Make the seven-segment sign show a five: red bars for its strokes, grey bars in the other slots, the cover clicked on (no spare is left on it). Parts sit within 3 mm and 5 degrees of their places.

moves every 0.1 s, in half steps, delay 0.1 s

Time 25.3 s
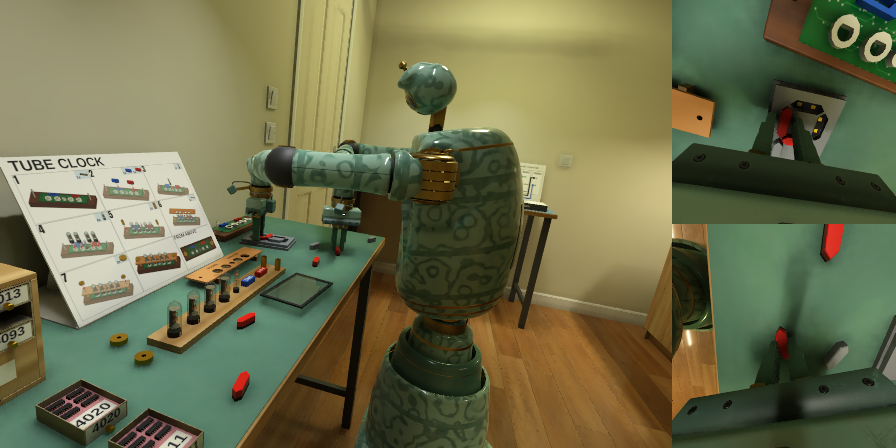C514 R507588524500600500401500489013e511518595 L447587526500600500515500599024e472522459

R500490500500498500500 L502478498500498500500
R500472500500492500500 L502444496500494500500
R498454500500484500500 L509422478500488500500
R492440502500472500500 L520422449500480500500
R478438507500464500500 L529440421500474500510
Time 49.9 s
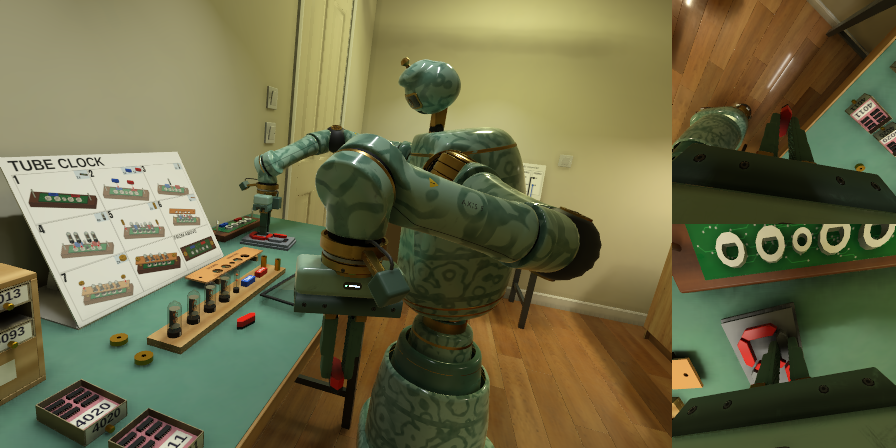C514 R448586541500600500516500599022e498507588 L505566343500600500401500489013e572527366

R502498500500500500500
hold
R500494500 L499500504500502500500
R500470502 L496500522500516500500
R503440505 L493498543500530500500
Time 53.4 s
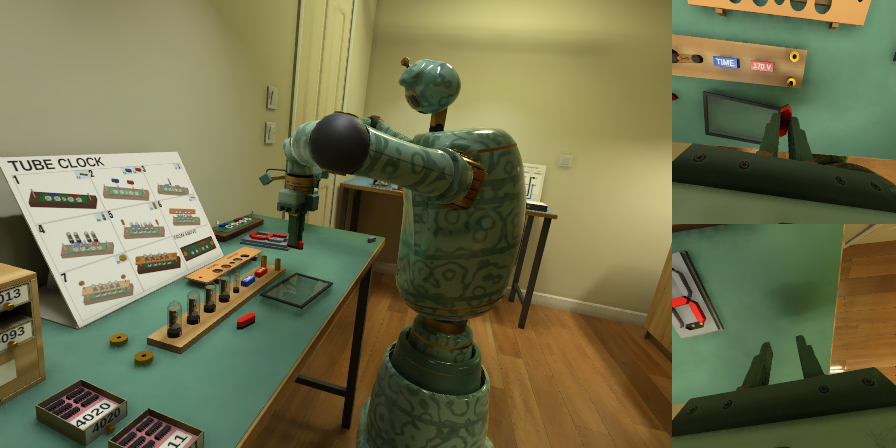C514 R483563577500600500516500599034e533493628 L480568469500600499547501588013e497504400

L485500579500536500500
L485500579500536500500
L485500579502538500500
L483498578502538502500
L483500576502538502500
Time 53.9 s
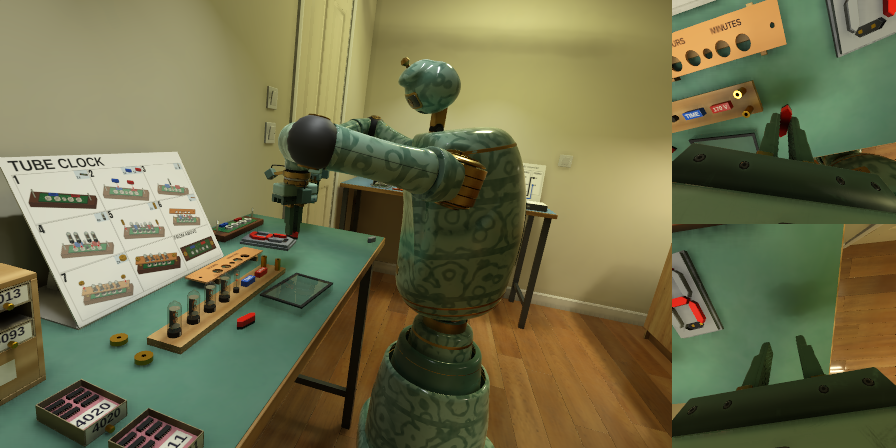C514 R483563577500600500516500599034e533493628 L475568490501600500574500567013e487506420

L485500577502538502500
L485500577500538502500
L483500578500538502500
L483500578502538500500
L483502576502538500500
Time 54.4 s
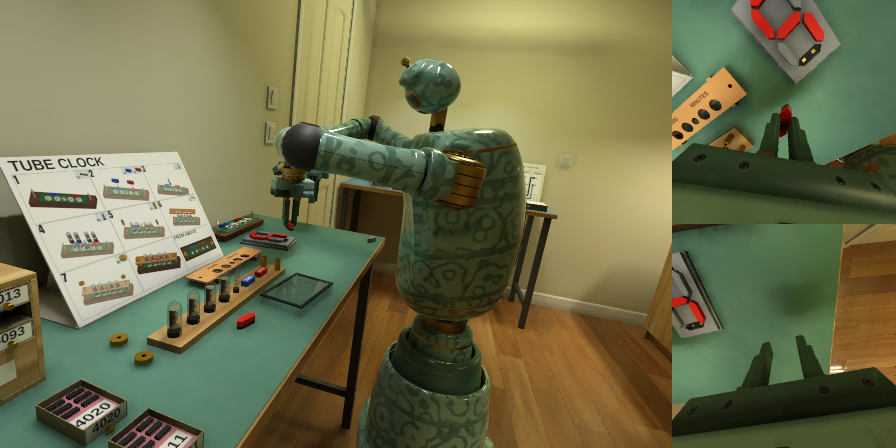C514 R483563577500600500516500599034e533493628 L471569511501600500593499536013e483510441

L484510574500538502500
L484520572500536502500
L486534561502536502500
L489546543502538502500
L492546523502538502500
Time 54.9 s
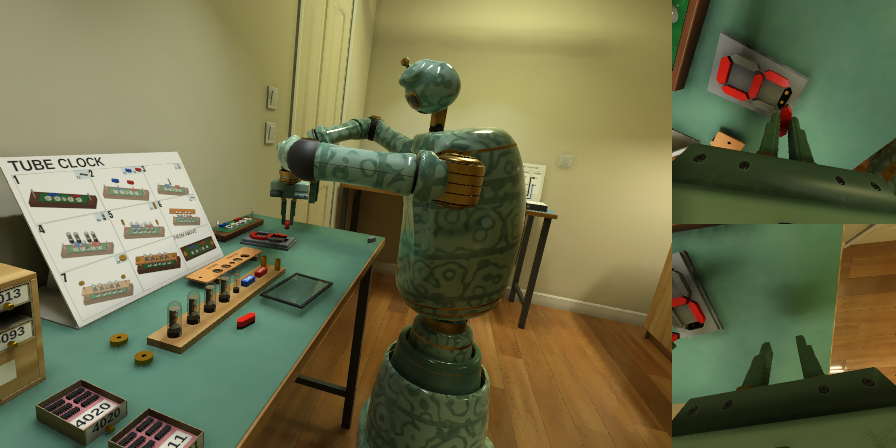C514 R483563577500600500516500599034e533493628 L468576529501600500600499502013e484519459

L497536508500534502500
L498520500500522502500
hold
hold
hold
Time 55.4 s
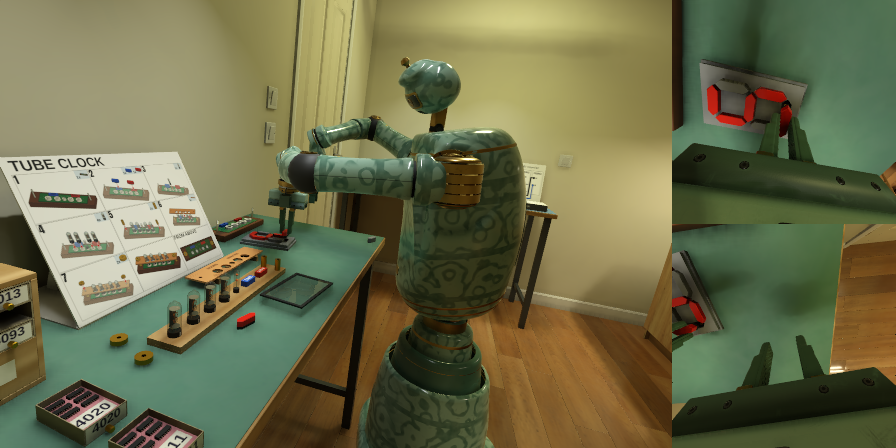C514 R483563577500600500516500599034e533493628 L467581530500600500599500485013e485523460

hold
hold
L500498498
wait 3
L502506500511500498500
L504512503519500497500
L502514500514500498500
L502516500
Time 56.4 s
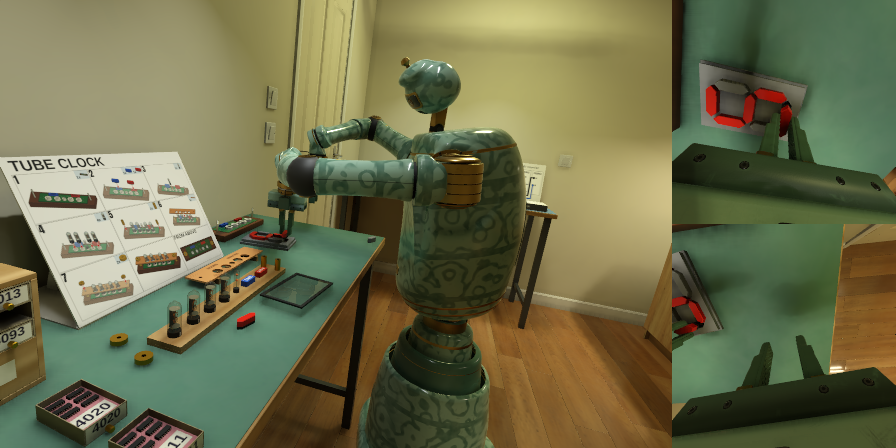C514 R483563577500600500516500599034e533493628 L467582530501600506599500485013e484526457

L502512498
L501506496498500500500
L501508496489500502500
L500512500483500503500
L502508502486500502500
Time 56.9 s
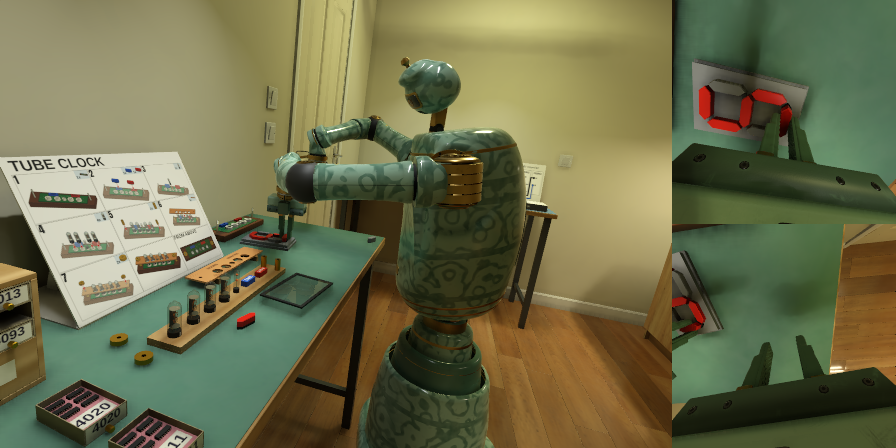C514 R483563577500600500516500599034e533493628 L467586530501600504599500485013e485527459

hold
hold
hold
L500500500502500500511
hold
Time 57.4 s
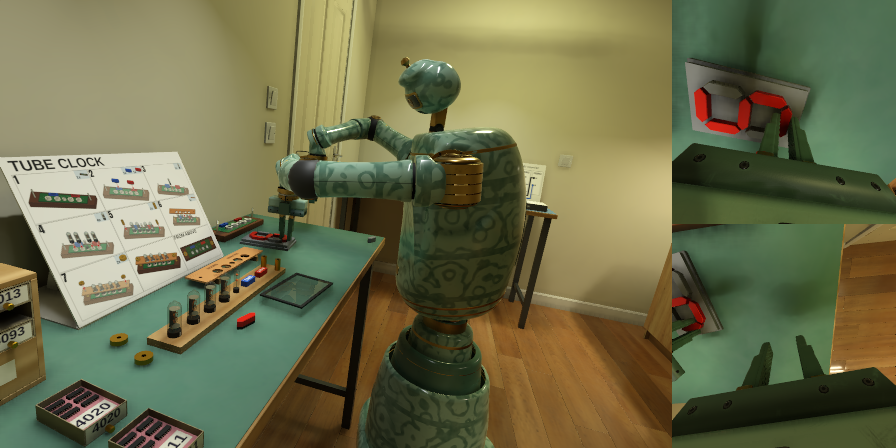C514 R483563577500600500516500599034e533493628 L467587530500600500599500485014e485527460

hold
hold
L502494498
L503466496
L504434490500502500500
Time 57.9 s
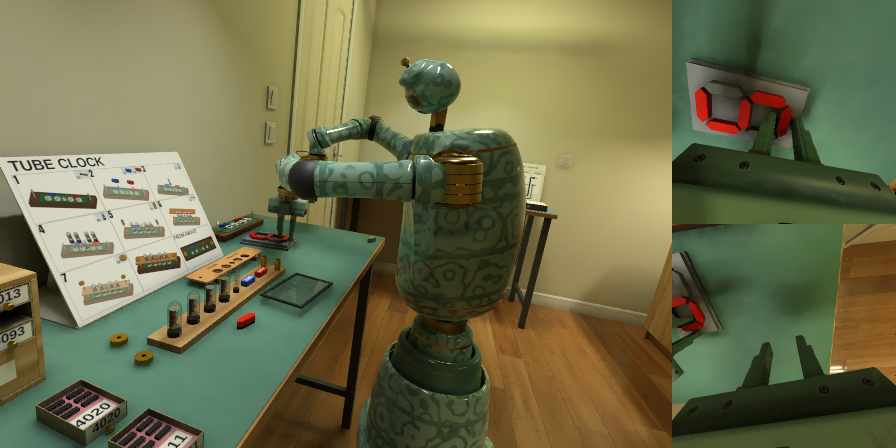C514 R483563577500600500516500599034e533493628 L467584530500600500599500485024e485525459

L507422467500506500500
L514428441498508500540
L518450416498508500540
L522474400500508500540e496488400
L524492392500508500540e503502393
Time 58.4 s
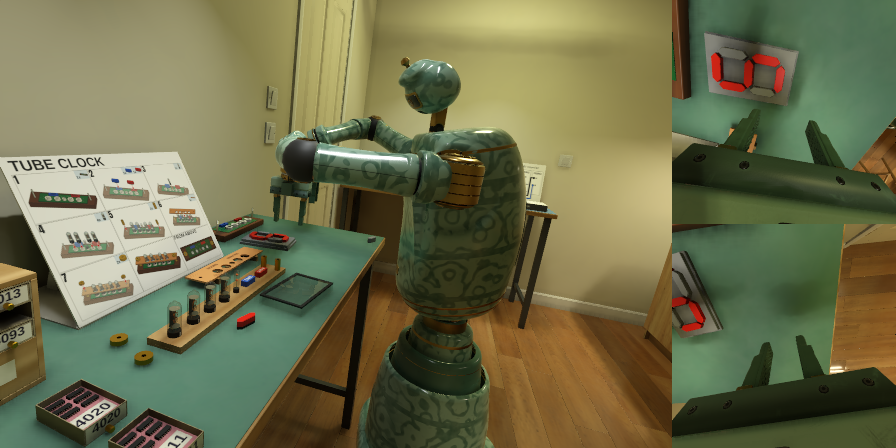C514 R483563577500600500516500599034e533493628 L471569513499600500598501479079e483516442

L524498392498508500531e511504394
L522500392498508498500
L522500392498508498500
L524502392498508498500
L524502392498508500500
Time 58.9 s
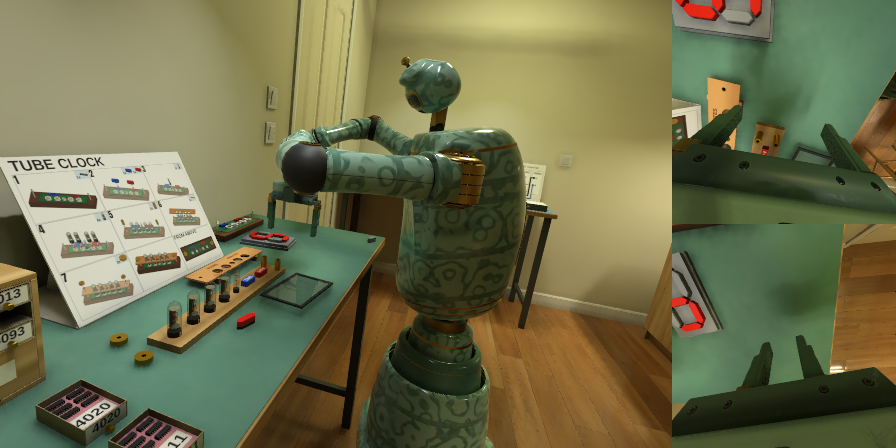C514 R483563577500600500516500599034e533493628 L477569485500600500596500472110e489517413

L524502392498508500500
L524502392498508498500
L524502392500506498500
L524504392500508500500
L523516394498508500500
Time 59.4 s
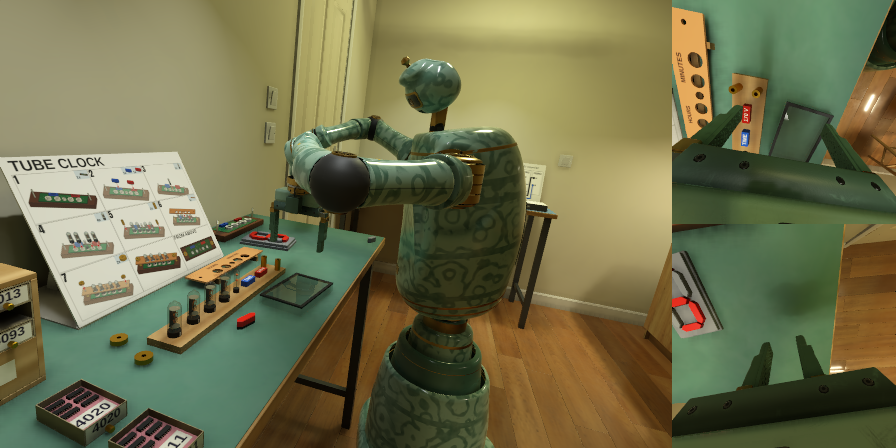C514 R483563577500600500516500599034e533493628 L483569457500600501594501465110e506519388

L520528404498508500500
L513540433498508500500
L507544467498508500500
L502530488
hold
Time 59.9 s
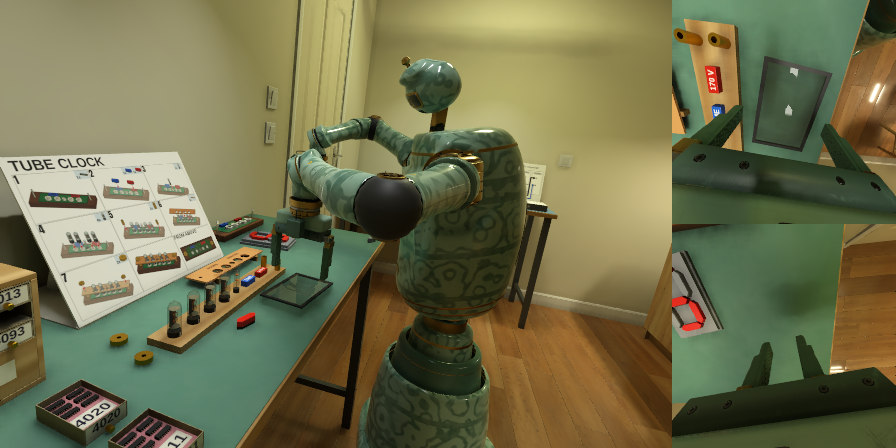C514 R483563577500600500516500599034e533493628 L486578442500600500591500459110e519523378

hold
hold
L505520497
L507540493498500498500
L507536493
L503522496
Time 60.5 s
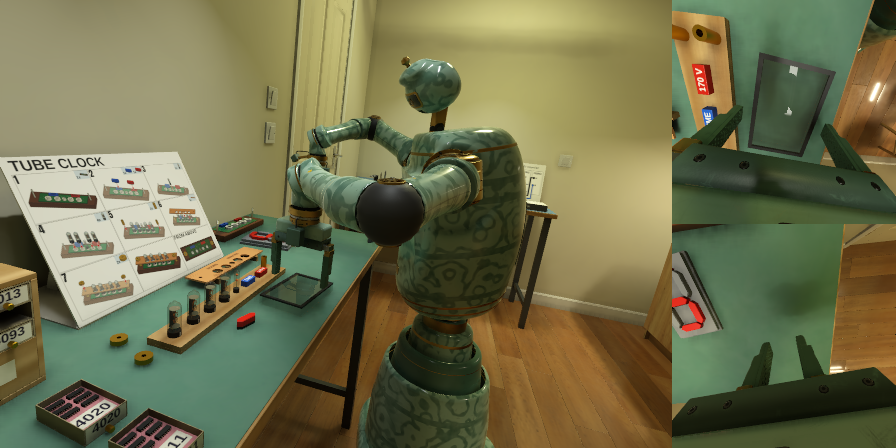C514 R483563577500600500516500599034e533493628 L487583441501600499591499459110e519526377

L502520500
L502524500
L500518500
L500510500
hold
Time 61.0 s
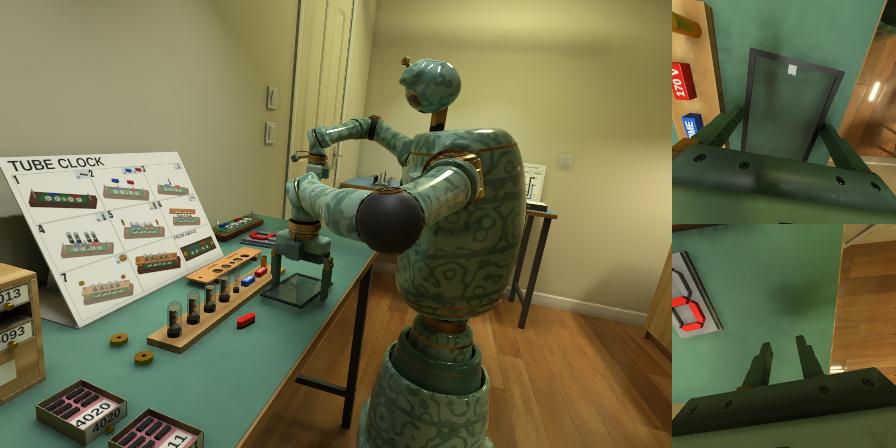C514 R483563577500600500516500599034e533493628 L487589441501600499591499459110e520528377

hold
L502500500500500500482
hold
hold
hold
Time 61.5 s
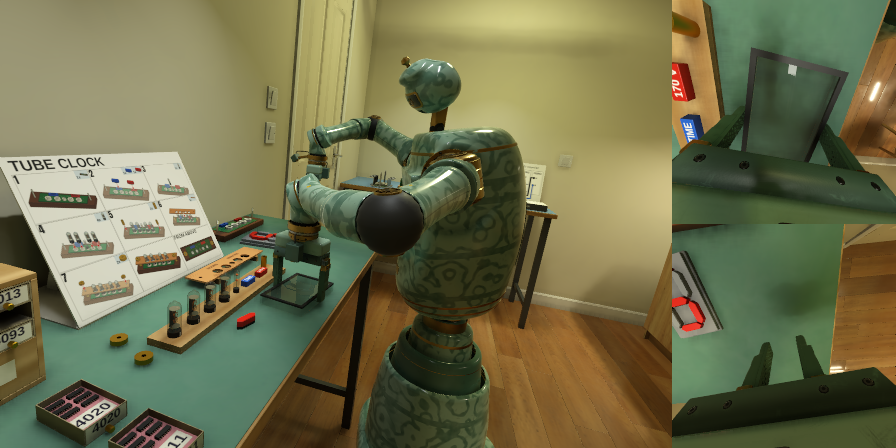C514 R483563577500600500516500599034e533493628 L487589441501600499591499459098e520528377

hold
L500500500500500502493
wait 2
L500466502500502500500
L499432506500508500500
L494414525500520500500
L486416546500530500500
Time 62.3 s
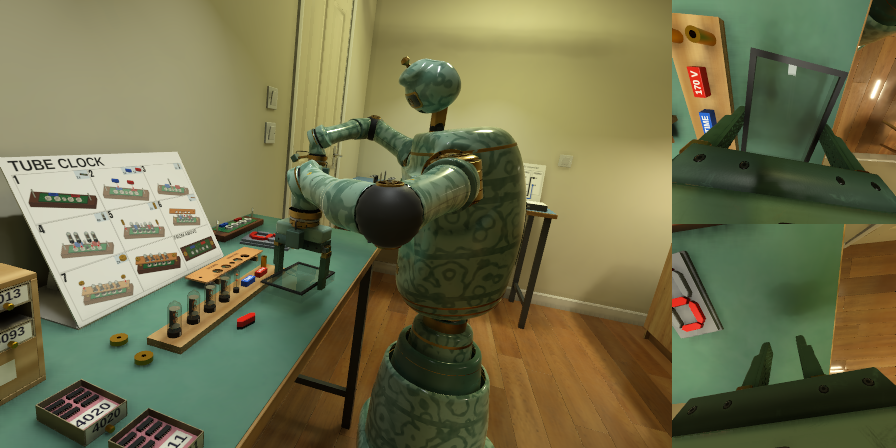C514 R484562577500600500516500599034e533493628 L486578443501600499588499453098e517523378

L474438573500534500500
L469464590500534500500
L468484598500534500500
L465494602500534500500
L465498602502534502500
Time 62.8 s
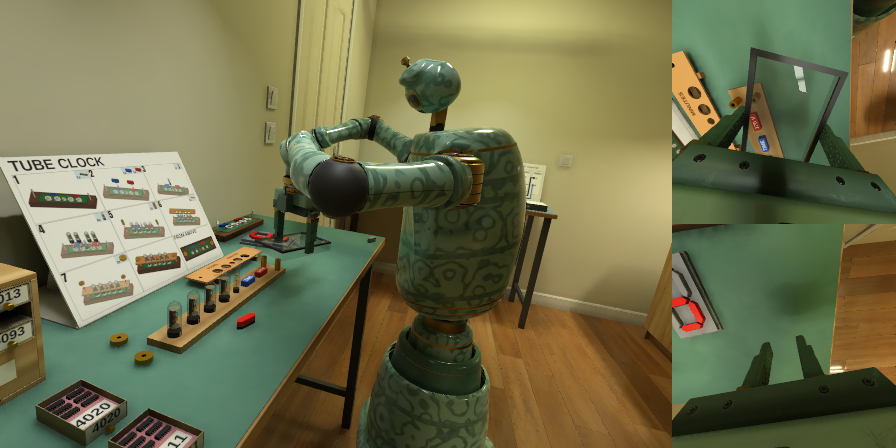C514 R483563577500600500516500599034e533493628 L478568466501600498569498428098e497520398

L465500602502534502500
L465500602502532500500e454518598
L465500602502532500500e461520601
L465500602502534502500
L465498602502534502500
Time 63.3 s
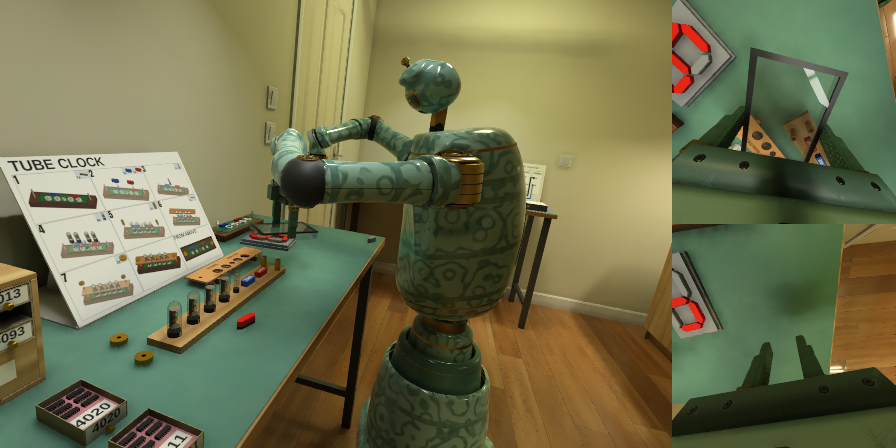C514 R483563577500600500516500599034e533493628 L468569493501600499543498410098e485523425

L465498602502534502500
L465500602502534502500
L463504601502534502500
L463510599504532503500
L467528592504532503500
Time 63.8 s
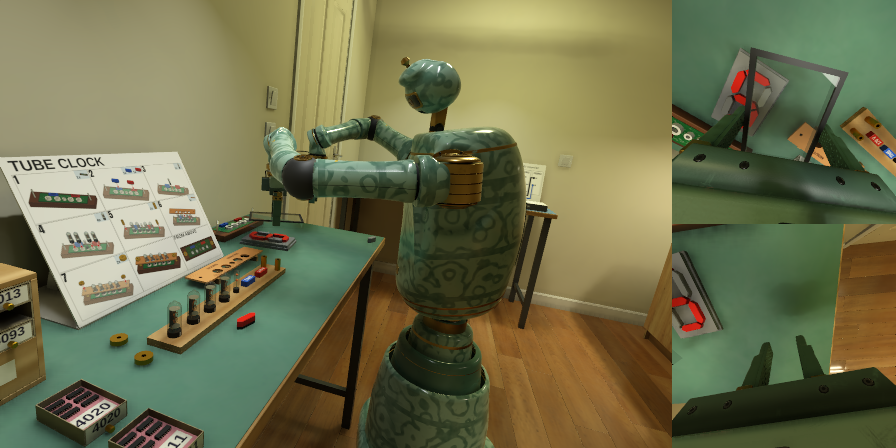C514 R483563577500600500516500599034e533493628 L459569520501600499513499401098e484526455

L471548576502534502500
L482556548502534502500
L492552521502532502500
L495534503502520502500
hold
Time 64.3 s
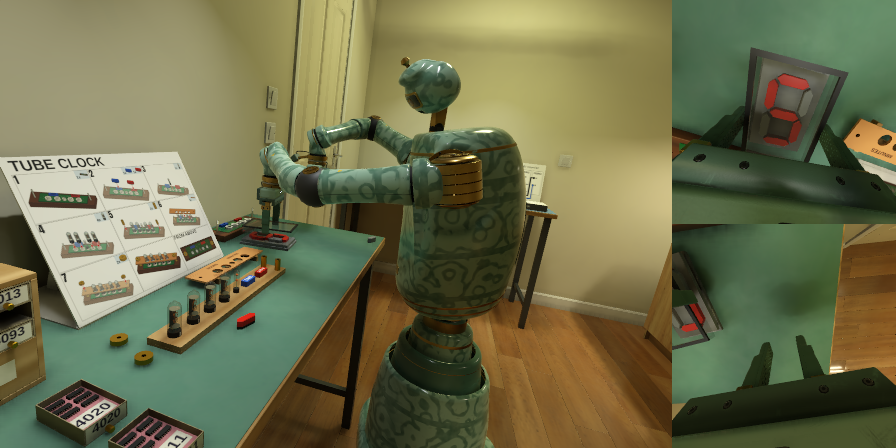C514 R483563577500600500516500599034e533493628 L455581532501600500486500401098e489533469

hold
hold
L498504500498500500500
L498510500496502499500
L498514500
L500514500
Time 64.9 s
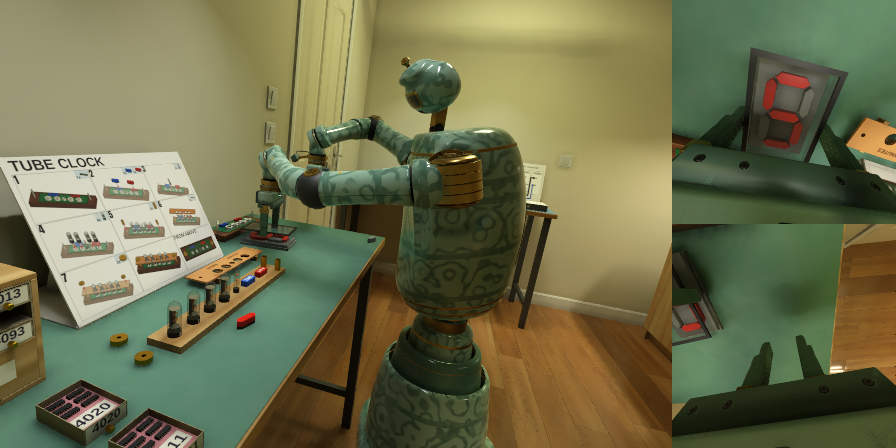C514 R483563577500600500516500599034e533493628 L454583532501600498484498401098e490534471

L500512500
L500510500
L502510500
L502510500
hold
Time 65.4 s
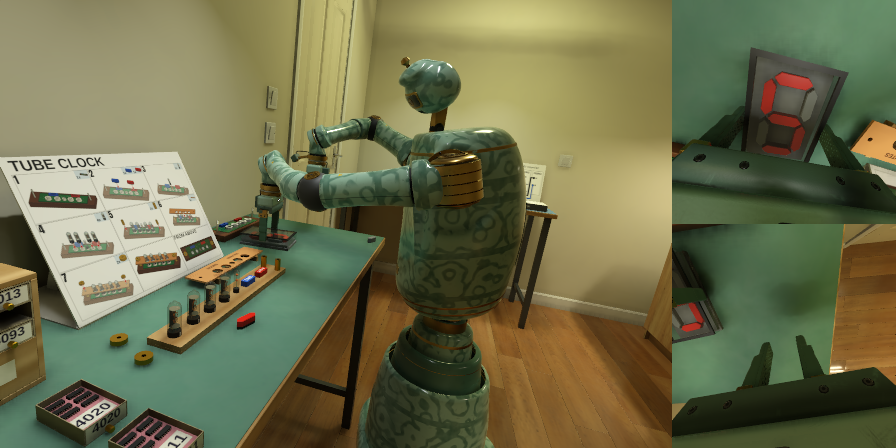C514 R483563577500600500516500599034e533493628 L454586532501600498484498401098e490536471

hold
hold
L500508498
L500518498
L500524498
L500528498
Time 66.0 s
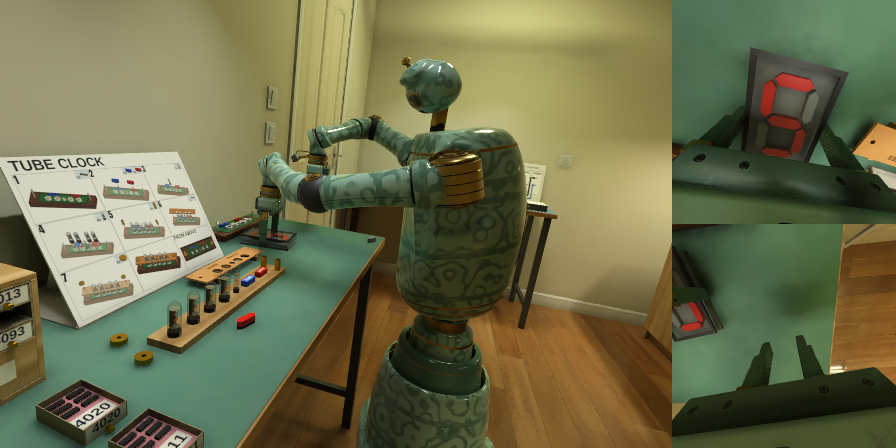C514 R484562577499600500516500599034e533493628 L454587532500600499484499401098e490536471

L500530498
L500526500
L500516500
L500504498
L500494498
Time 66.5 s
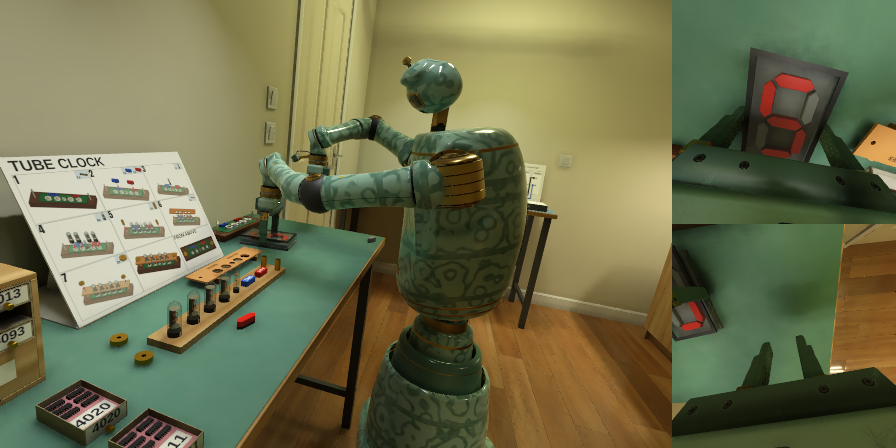C514 R484563577499600500516500599034e533493628 L454587532500600499484499401098e490537471

L500488500
L500488500
L502490500
hold
hold
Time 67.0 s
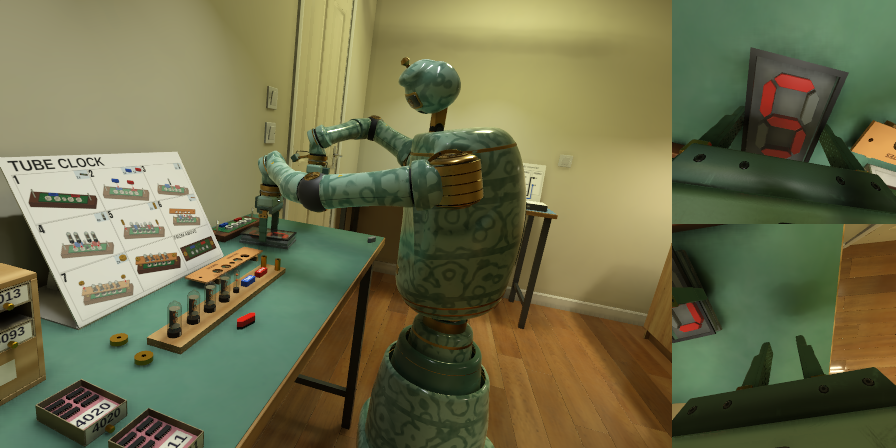C514 R483562577500600500516500599034e533493628 L454586532501600498484498401098e490536471

L502502500
L502506500
L502506500
L500502498500500500512
L500500498
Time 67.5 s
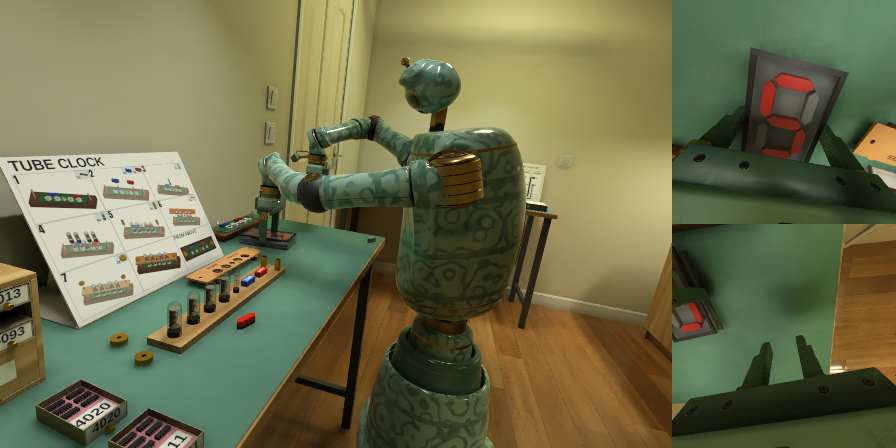C514 R483562577500600500516500599034e533493628 L454587532500600498484498401099e490536471

hold
L502500500
L502498500
L502488500
L502474498
L500458498
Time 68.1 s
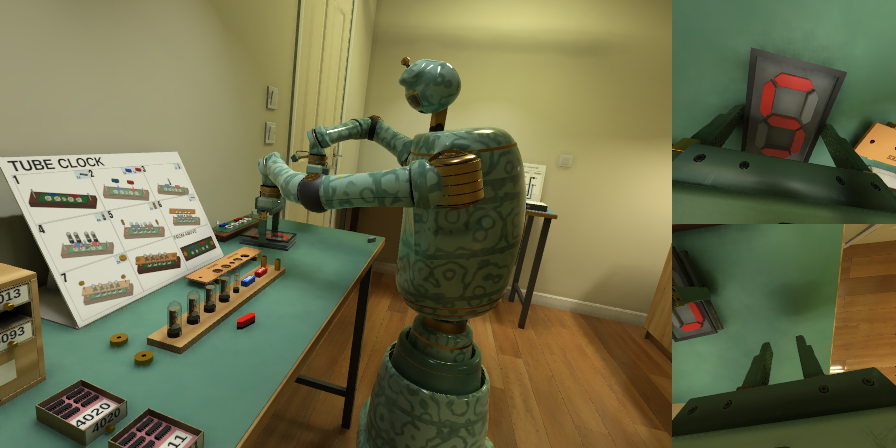C514 R483563577500600500516500599034e533493628 L454586532501600498484498401110e490536471

L503442494
L507420485
L511404469502500500500
L519412444
L529434422
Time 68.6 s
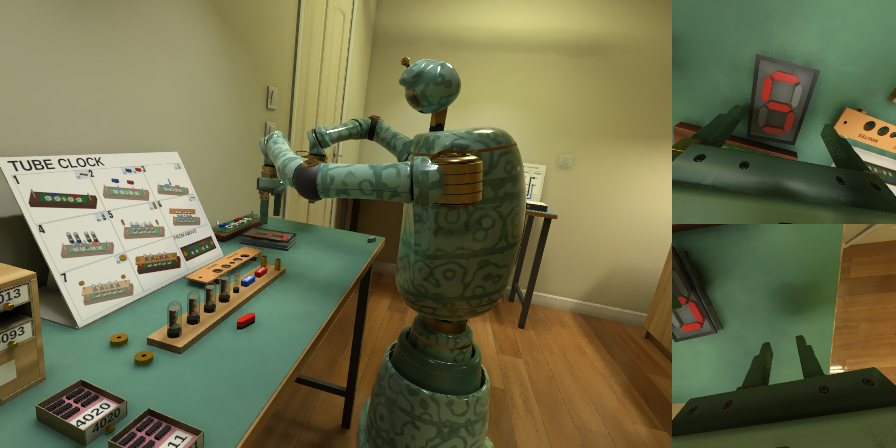C514 R483563577500600500516500599034e533493628 L455566527500600499484499401110e485525462

L534464402
L535486396500500498500
L531498412
L525502435500500498500
L514502464
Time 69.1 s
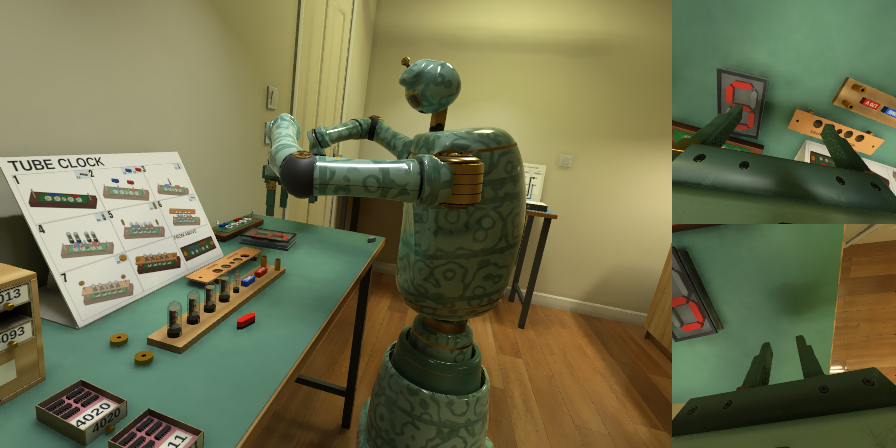C514 R483563577500600500516500599034e533493628 L463560504499600500484500401110e483523436

hold
hold
hold
hold
hold
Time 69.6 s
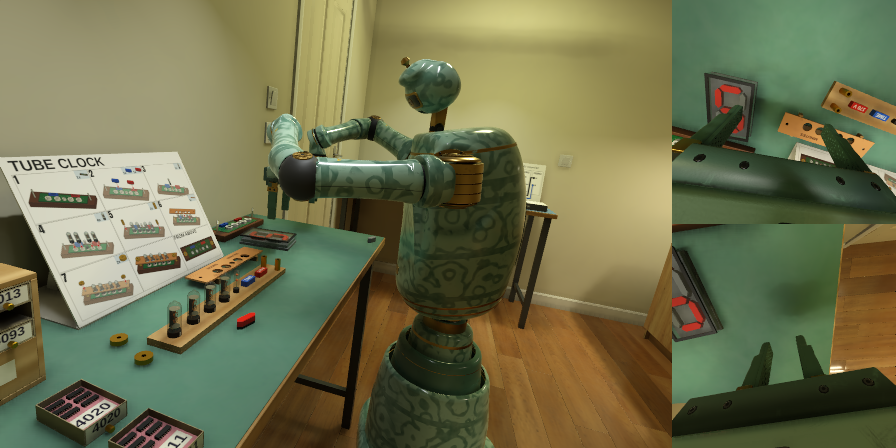C514 R483563577500600500516500599034e533493628 L464560501500600500484500401110e483523434

hold
hold
hold
hold
hold
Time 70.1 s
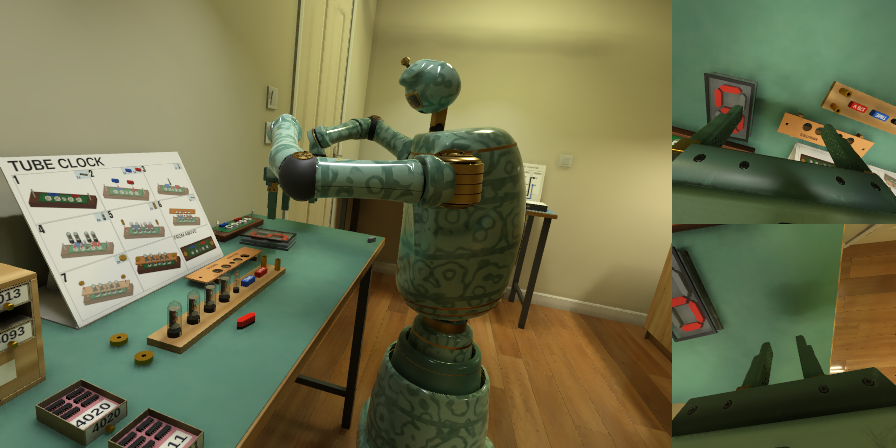C514 R483563577500600500516500599034e533493628 L464560501500600500484500401110e483523434

hold
